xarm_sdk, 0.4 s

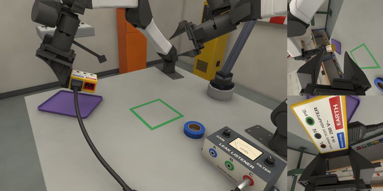R 567 -159 963, 46 -6 -89, 21 98 4, 64. L 193 -72 1054, 63 -59 -50, -21 49 -85, 60. Camera 578 476 1232, -38 -78 -50, -91 42 2
right.set_servo_cartesian([566.8, -159.1, 962.7, 177.1, 27.4, 166.4])
right.set_gripper_position(728)
left.set_servo_cartesian([192.8, -71.6, 1053.9, -120.5, 10.6, -139.5])
left.set_gripper_position(682)

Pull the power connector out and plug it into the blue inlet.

right.set_servo_cartesian([586.5, -157.2, 944.6, 179.3, 27.9, 168.0])
right.set_gripper_position(612)
left.set_servo_cartesian([192.9, -71.6, 1053.8, -120.5, 10.6, -139.5])
